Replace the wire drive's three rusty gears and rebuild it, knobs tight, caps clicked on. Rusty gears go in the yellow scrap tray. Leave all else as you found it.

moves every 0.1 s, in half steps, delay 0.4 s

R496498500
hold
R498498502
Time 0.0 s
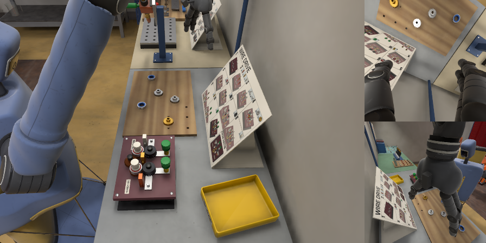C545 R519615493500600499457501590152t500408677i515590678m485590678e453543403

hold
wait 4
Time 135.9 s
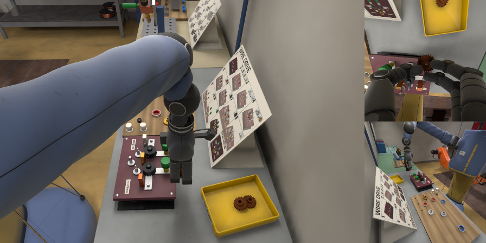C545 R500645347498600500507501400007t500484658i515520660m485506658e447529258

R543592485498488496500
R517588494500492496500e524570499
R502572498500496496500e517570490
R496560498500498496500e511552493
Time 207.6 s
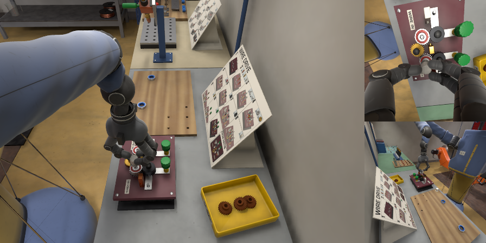C545 R462650362500600500598500481013t500482658i515515659m485518661e446521264

R500520504
R498514502
R496506500
hold
R498498502t500507497m500490495
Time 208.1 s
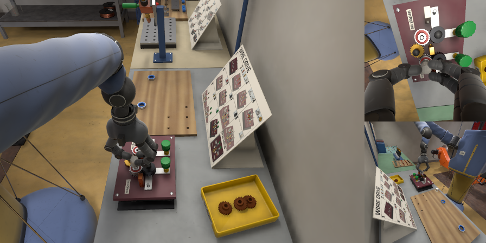C545 R462652362500600500598500481013t500482658i515515659m485518661e447522264

Rm500491495
R498498502500506500500m500490495
R498500502500540500500t500509496i500494497m500489494e499506494
R500502502500574500500t500510496m500488494
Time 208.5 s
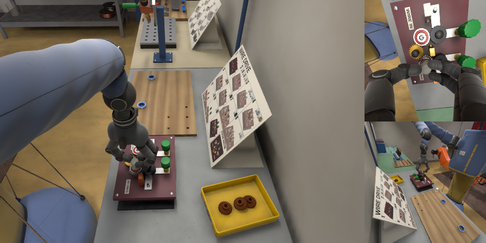C545 R462654362500600500598500481013t500481659i515514659m485518661e448524265

R500502502500590500500e503514492
R498502502500594500500
R498502502500594500500e501514492
R498502502500594500500
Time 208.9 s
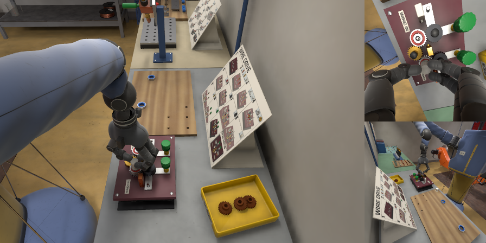C545 R462654362500600500592500462013t500481659i515514659m485518660e448524265

R498502502500594500500e503516494
R498502502500594500500
R498502502500594500500e502510496
R496502502500594500500
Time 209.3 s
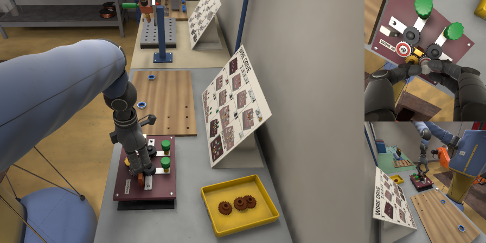C545 R463654362500600500546500411012t500481659i515514659m485518661e449525264

R496502502500592500500
R496502502500592500500e502512496
R496502502500594500500
R496502504500594500500
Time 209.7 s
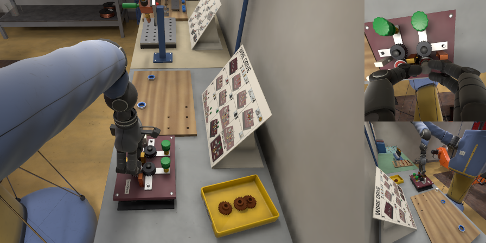C545 R463654362500600500476500403012t500482659i515514659m485519661e449527263

R496502504500594500500e504514498
R496502504498594500500
R496502504498594500500e504512498
R496502504500592500500
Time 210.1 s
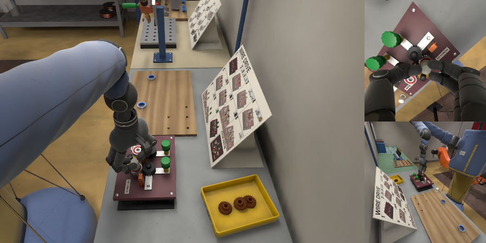C545 R463654362500600500418500442012t500482659i515515659m485519661e449529262

R496502504500592500500e501512494
R498502504500594500500
R498502504500594500500e502510500
R498502504500594500500
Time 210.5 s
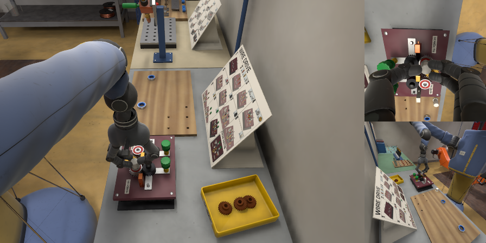C545 R463654361500600500400500509012t500482659i515514659m485518661e450530262

R499502506498594500500
R498502504498594500500e504512498
R500502504500592500500
R500502504500592500500e502512496
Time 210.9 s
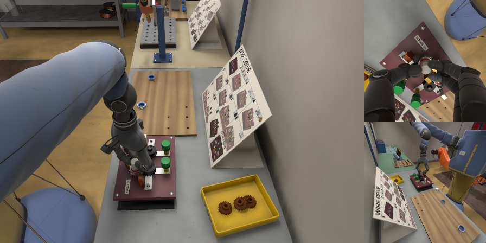C545 R462654361500600500431500572012t500482659i515514659m485518661e450532261

R500502504500594500500
R500502504500594500500e502512498
R500502502500594500500
R500502502500594500500t500507497i500496498m500491495e499510494
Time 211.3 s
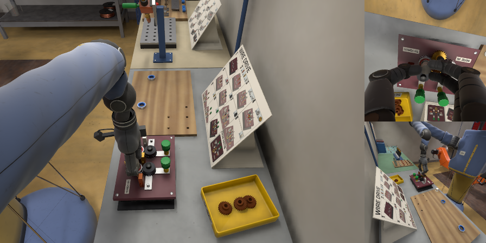C545 R462654361500600500494500600012t500481659i515514659m485518661e450534260

R500502502500594500500t500502499i500499499m500497499
R500502502498592500500t500499500i500501500m500501500e504512496
R500502500500562502500t500498500i500503500m500503500
R500502500500524500500t500496500i500504500m500504500
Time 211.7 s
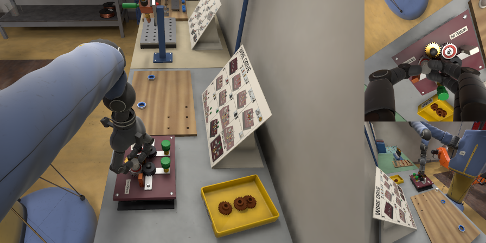C545 R462654362500600500561500579012t500481659i515514659m485518661e451535260

Rt500496500i500505500m500504500
hold
Rt500498500
Rt500500501i500502501
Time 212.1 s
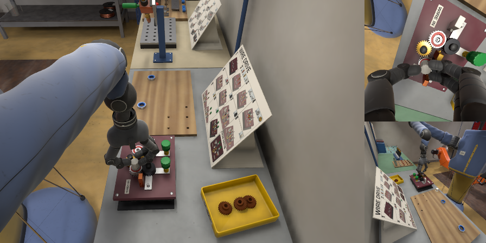C545 R462655362500600500593500537016t500480658i515516659m485520661e451536260

R496496502i500502501
Ri500502501
hold
Rt500500499m500499499
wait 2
